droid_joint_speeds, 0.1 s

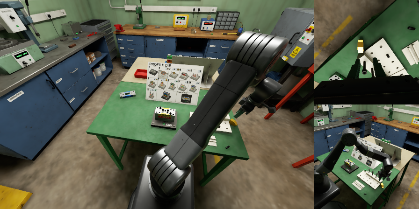R joints 40 46 69 11 67 79, 477 -387 976, 9 15 -98, -83 56 1, 33. Torso joints 493. Base. Camera -88 13 1538, 70 13 -70, 18 -98 0

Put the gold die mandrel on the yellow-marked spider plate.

[0.09, 0.12, -0.02, 0.09, -0.28, 0.76, 0.70, 0.000, 0.000, 0.000, 0.00]
